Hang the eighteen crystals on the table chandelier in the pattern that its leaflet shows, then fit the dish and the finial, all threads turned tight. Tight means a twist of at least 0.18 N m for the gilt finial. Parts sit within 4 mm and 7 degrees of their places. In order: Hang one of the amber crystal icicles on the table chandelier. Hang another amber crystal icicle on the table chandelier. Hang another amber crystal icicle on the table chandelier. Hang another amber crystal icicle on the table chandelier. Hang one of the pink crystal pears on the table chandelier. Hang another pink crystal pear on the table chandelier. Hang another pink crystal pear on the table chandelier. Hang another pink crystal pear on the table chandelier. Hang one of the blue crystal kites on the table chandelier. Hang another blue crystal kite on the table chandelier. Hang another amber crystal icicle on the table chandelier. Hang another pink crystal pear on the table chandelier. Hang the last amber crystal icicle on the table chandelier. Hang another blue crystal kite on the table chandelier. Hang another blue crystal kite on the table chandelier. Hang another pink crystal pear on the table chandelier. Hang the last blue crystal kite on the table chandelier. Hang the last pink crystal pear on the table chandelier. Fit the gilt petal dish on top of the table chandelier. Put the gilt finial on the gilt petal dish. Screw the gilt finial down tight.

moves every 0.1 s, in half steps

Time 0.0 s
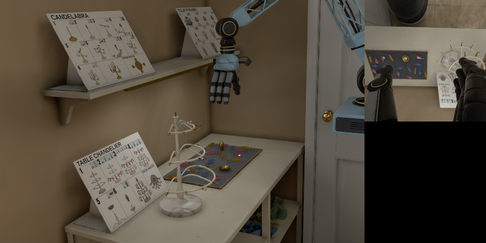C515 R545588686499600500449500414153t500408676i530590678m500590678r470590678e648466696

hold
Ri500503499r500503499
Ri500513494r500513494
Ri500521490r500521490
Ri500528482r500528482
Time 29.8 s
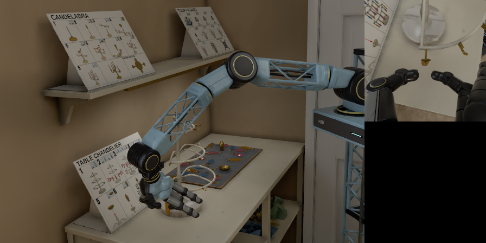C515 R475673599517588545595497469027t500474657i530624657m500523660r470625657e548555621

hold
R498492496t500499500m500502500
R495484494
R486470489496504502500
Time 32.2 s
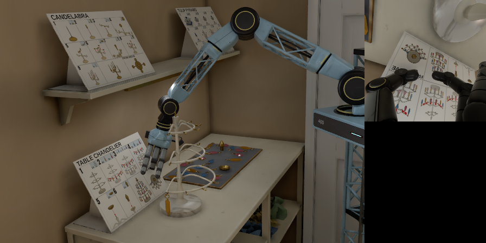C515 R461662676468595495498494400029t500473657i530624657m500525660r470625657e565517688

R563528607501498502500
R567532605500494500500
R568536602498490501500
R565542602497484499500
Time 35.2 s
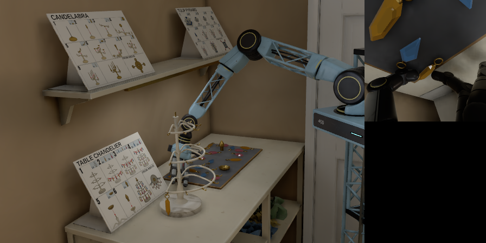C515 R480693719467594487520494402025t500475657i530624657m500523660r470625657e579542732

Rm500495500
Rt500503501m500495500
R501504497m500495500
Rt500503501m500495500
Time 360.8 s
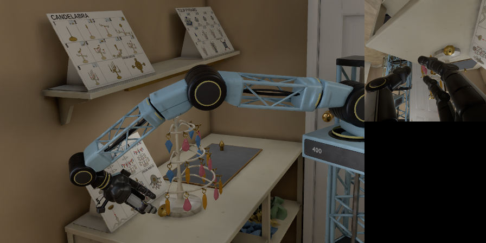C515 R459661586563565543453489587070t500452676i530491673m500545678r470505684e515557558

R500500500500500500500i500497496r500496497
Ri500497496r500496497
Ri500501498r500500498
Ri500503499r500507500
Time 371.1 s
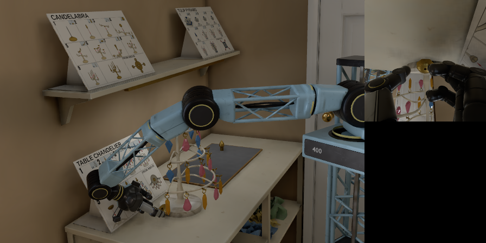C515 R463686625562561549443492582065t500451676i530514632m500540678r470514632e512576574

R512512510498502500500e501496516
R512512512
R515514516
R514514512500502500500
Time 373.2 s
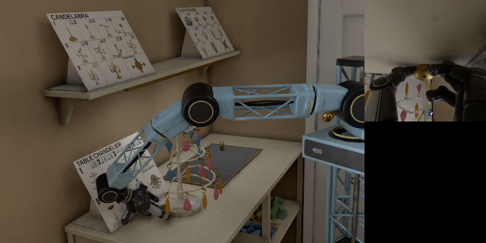C515 R468692630561561550441493580058t500459674i530514632m500540678r470514632e512574576

hold
R500500498
Rt500502500
hold
Rt500502500
Rt500502500
Rt500496499m500496501
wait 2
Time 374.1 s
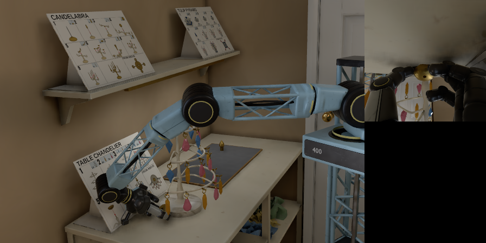C515 R468692630561561550441493580056t500459673i530514632m500538678r470514632e512574576

Rm500495500
Rm500495500
Rm500494499
R500500500m500494499
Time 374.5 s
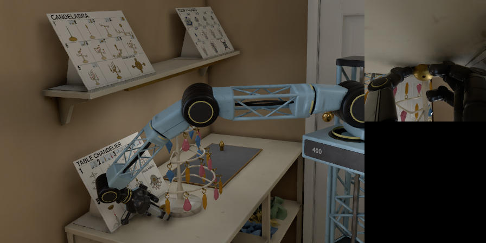C515 R468692630561561550441493580055t500457673i530514632m500535679r470514632e512574576

Rm500493499
Rm500494499
Rt500499500m500494499
Rm500494499
Rm500494499
Rm500494499
R502498500m500494499
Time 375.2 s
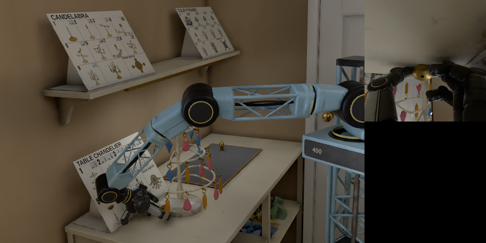C515 R468692630561561551440493580052t500456673i530514632m500531678r470514632e512574576

hold
R502494500m500494499
R502492500m500494499
R502490498m500494499
R502492498m500494499
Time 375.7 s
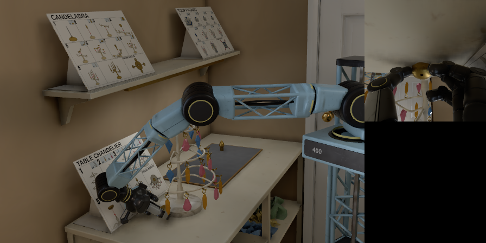C515 R468691630560562550440493580050t500456673i530514632m500529678r470514632e512573576

hold
Rm500496499
Rm500497499
Rm500498499
Rm500499499
Rt500496499m500503499
hold
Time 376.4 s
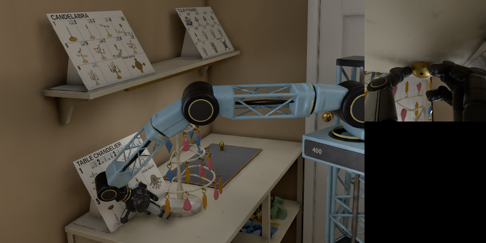C515 R468690629561561550440493580051t500455672i530514632m500528677r470514632e512572576

Rt500496499m500505500
Rm500504501
Rt500499499
Rm500501501
hold
Rt500501499
hold
Rt500502499
hold
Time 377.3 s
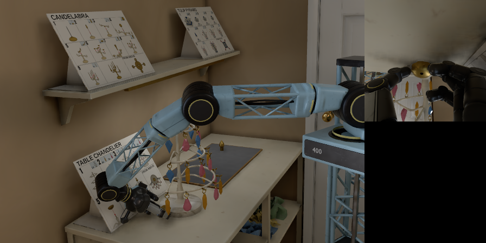C515 R468690629561561550441493580056t500454670i530514632m500533678r470514632e512572576

Rt500502499
Rt500502499
hold
Rt500502499
Rt500502499
hold
Rt500502499
Rt500502499
hold
Rt500502499
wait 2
Rt500489502
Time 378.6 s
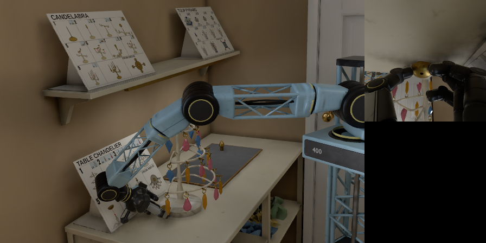C515 R468690629561561550441493580051t500459667i530514632m500533678r470514632e512572576

hold
hold
Rt500492502
hold
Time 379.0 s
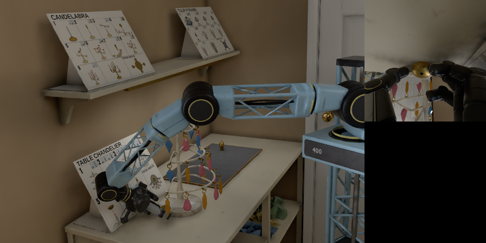C515 R468690629561561550441493580062t500448670i530514632m500533678r470514632e512572576

Rt500497501
hold
Rt500497501
Rt500497502
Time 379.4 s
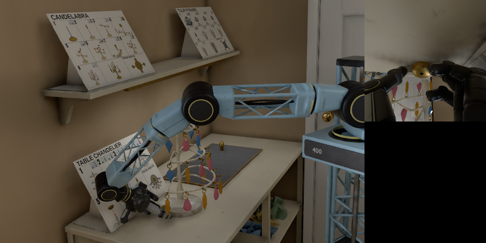C515 R468690629561561550441493580068t500442673i530514632m500533678r470514632e512572576

Rt500500502
Rt500500501
Rt500498501
Rt500505502
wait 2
Rt500505501
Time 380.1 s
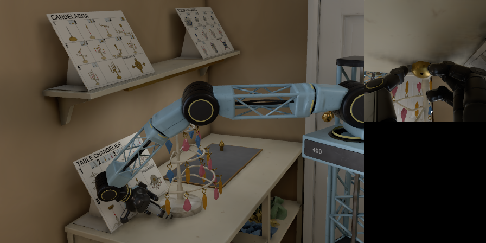C515 R468690629561561550441493580063t500446675i530514632m500533678r470514632e512572576

hold
Rt500502500
hold
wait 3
R500502500502494498500t500500501
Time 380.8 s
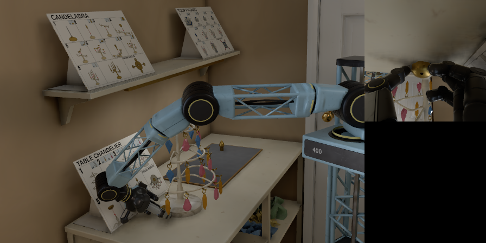C515 R468690630561561551440493580059t500450675i530514632m500533678r470514632e512572576

R498504498503490495500t500502500
R499506496505488495500t500503499
R500506498505488495500t500501499
R500504500503488495500
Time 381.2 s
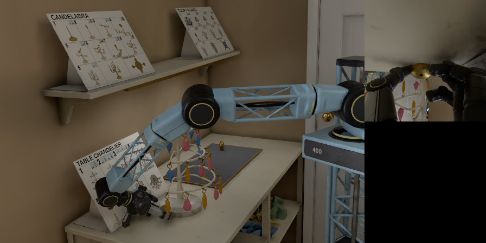C515 R468691629558557557434493574057t500453674i530514632m500533678r470514632e512574572

R498504498501490496500t500500499
Rt500497499
R500500500502498498500
Rt500499499
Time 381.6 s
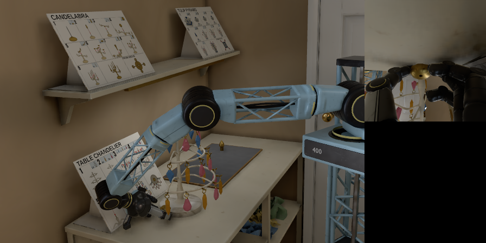C515 R467691629558556560431494572059t500451673i530514632m500533678r470514632e512575571

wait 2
Rt500501499
Rt500501499
R502500502t500502499
Rt500503499
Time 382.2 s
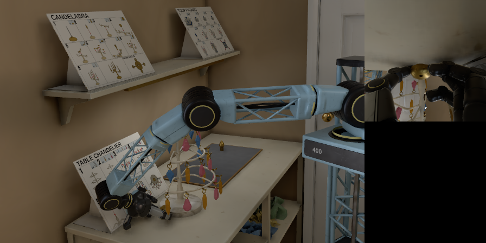C515 R468691629558556560431494572057t500452672i530514632m500533678r470514632e512576570

hold
Rt500503499
hold
Rt500502499
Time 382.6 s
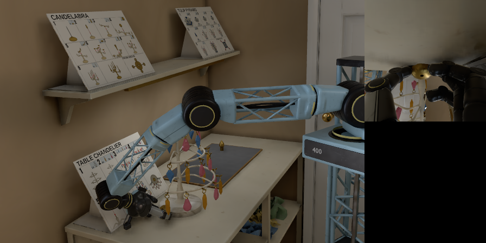C515 R468691629558556560431494572055t500455671i530514632m500533678r470514632e512575570

Rt500502499
Rt500501499m500497501
Rt500508499
Rt500508499
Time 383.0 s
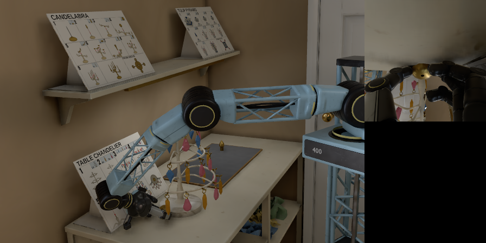C515 R468691629558556560431494572050t500458670i530514632m500531679r470514632e512575570

Rt500508499m500496500
Rt500509499
Rt500509499
Rt500509499
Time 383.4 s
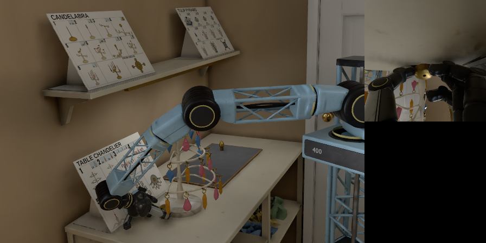C515 R468691629558556560431494572044t500465670i530514632m500531680r470514632e512575570

hold
Rt500505499m500495499
Rm500494499
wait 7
Rt500499500m500505500
Rt500500501m500506501
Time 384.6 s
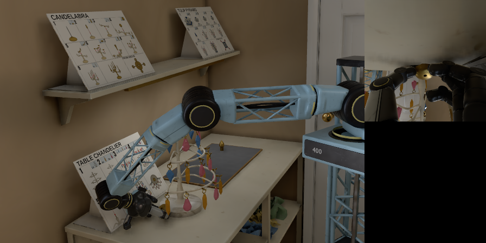C515 R468691629558556560431494572044t500466670i530514632m500534680r470514632e512575570

Rt500501500m500506501
Rt500501500m500506500
hold
Rm500504499
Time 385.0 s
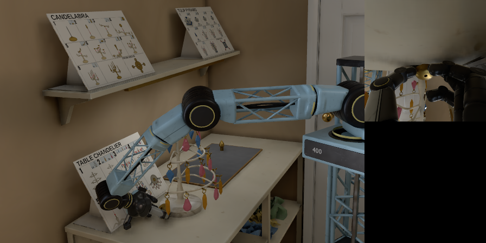C515 R468691629558556560431494572050t500467670i530514632m500540680r470514632e512576570

hold
hold
Rm500501500
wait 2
R504500497497502505500
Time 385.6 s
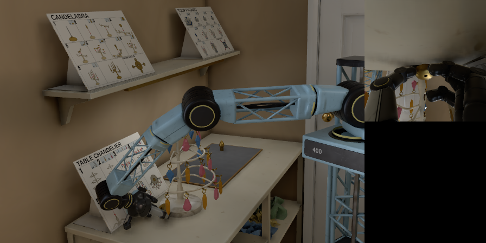C515 R468691629558556560431494572052t500467670i530514632m500542680r470514632e512575570

R508502497495504507500
R508500499495504507500
R508504499497504505500m500501499
R506504499497502505500m500502499
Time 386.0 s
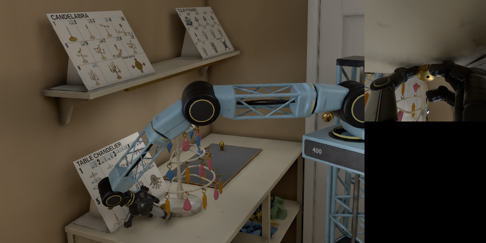C515 R469692629557560557433493574052t500467670i530514632m500542680r470514632e512571571

hold
R502500502m500502499
Rt500499500m500501499
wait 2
Rm500495500
hold
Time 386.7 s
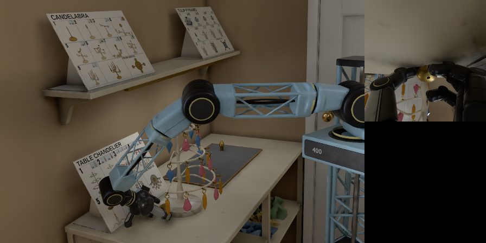C515 R469692629556561556433493574054t500467669i530514632m500544678r470514632e512570572

hold
Rm500496500
Rm500496500
hold
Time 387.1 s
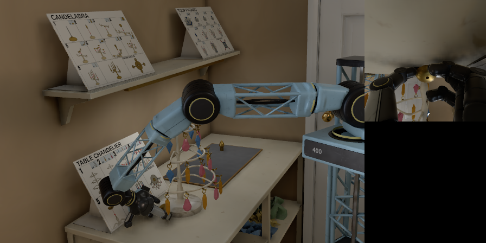C515 R469692629556561556433493574050t500467669i530514632m500540678r470514632e512570572

Rm500498500
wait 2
R502500500
R500500498
R500498498
R498498498m500498500
R498496498
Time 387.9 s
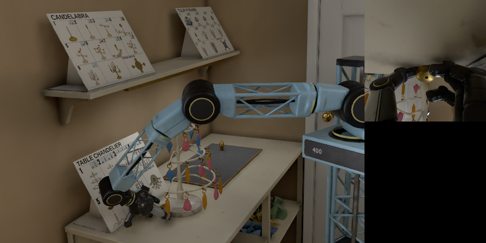C515 R469692629556561556433493574049t500467670i530514632m500538678r470514632e512570572

R498496498m500498500
R498494498
R497492496
hold
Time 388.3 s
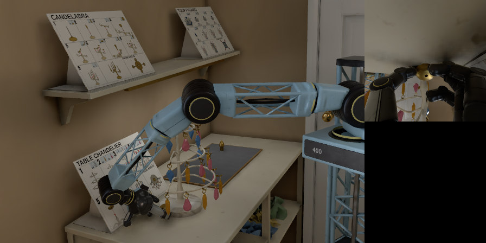C515 R468691628556561556433493574047t500467670i530514632m500537678r470514632e512570571

hold
hold
Rm500506500
Rm500506501
Rm500506501
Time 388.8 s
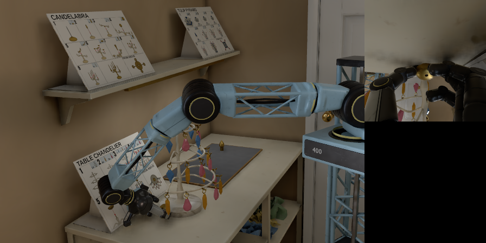C515 R468691628556561556433493574052t500467670i530514632m500542679r470514632e512570571

Rm500506500
hold
Rm500504499
Rm500505500
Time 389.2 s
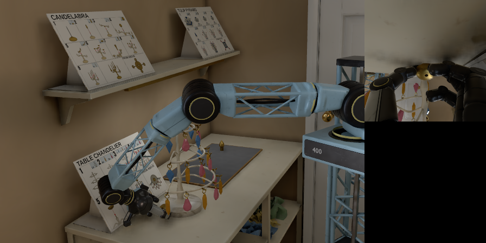C515 R468691628556561556433493574057t500467670i530514632m500546679r470514632e512570571

Rm500505500
Rm500505500
hold
hold
R502502500498502500500
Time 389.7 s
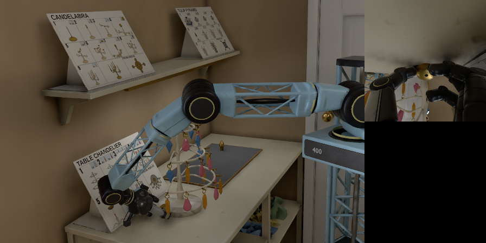C515 R468691628556561556433493574062t500467670i530514632m500551679r470514632e512570571

R504504499496504501500
R506506501496506501500
R506506499
R508504501498502500500
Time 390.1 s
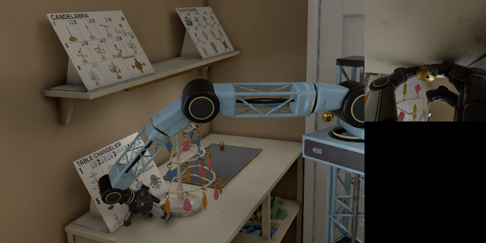C515 R469692628557562553436494576062t500467670i530514632m500552679r470514632e512570573

R509502503
R507500505
R505500505
R505500505
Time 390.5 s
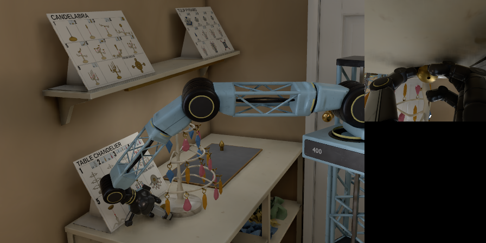C515 R471692629557563552436495576062t500466670i530514632m500552679r470514632e512569573

R507500505
R509500507
R510500509
R512500510
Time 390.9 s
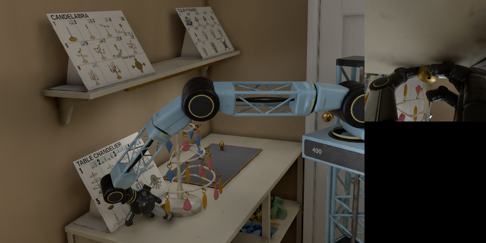C515 R471693629557563552436495577061t500467669i530514632m500552679r470514632e512568573

R512498512
R514498514m500501499
R517498515t500499501
R515500516m500501499
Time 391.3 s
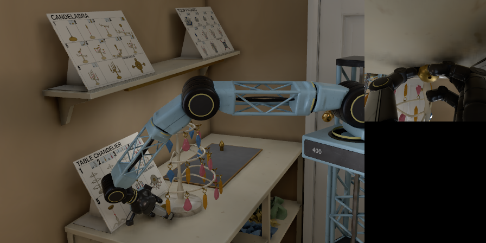C515 R472692629557563552436495577063t500467669i530514632m500554678r470514632e512567573

R513500516
R512500514m500498500
Rm500497501
hold
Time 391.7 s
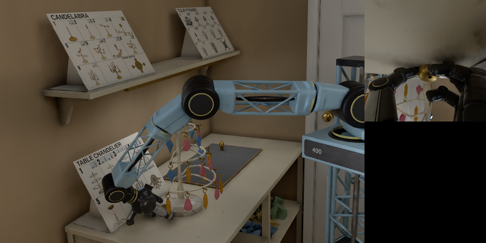C515 R472692629557563552436495577064t500467668i530514632m500554678r470514632e512567574

hold
R515500516m500498501
R517500517m500497501
R517500517m500496500
R517500517m500495500
